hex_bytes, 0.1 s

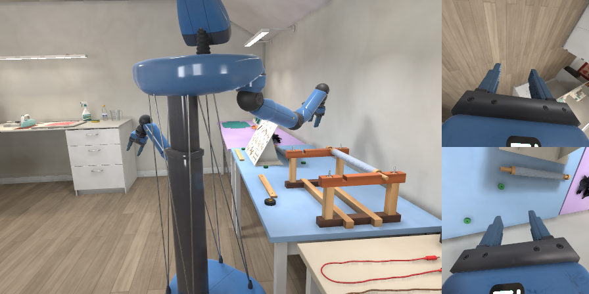R 568 270 1744, -6 91 42, -31 -41 86, 55. L -546 401 1674, -47 85 24, -87 -49 3, 60. Base. Camera 1371, -1 23 97, 100 3 0

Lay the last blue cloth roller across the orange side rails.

80080080080080080069E8008008008008008005D98B2814888
